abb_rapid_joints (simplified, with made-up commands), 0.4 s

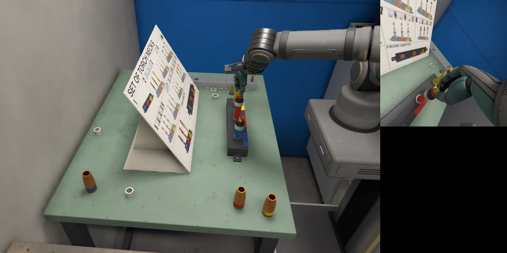R joints 92 -52 87 115 18 61 72, 419 -2 154, 0 0 -100, 12 -99 0, 7, tips 12 29 104, 20 48 105, 5 49 106. Torso joints 569. Base. Camera 515 742 627, 6 -76 -64, -100 -7 0
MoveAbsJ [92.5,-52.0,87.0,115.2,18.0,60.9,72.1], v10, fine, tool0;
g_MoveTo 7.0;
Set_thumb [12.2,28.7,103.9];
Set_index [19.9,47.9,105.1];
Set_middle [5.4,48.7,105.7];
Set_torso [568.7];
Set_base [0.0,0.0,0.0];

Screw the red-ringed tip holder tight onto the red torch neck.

MoveAbsJ [112.2,-61.8,92.5,95.9,25.7,91.6,100.3], v200, fine, tool0;
g_MoveTo 0.0;
Set_thumb [14.3,37.7,100.9];
Set_index [19.3,44.1,103.6];
Set_middle [5.1,43.5,103.3];
Set_base [0.0,-0.2,0.0];
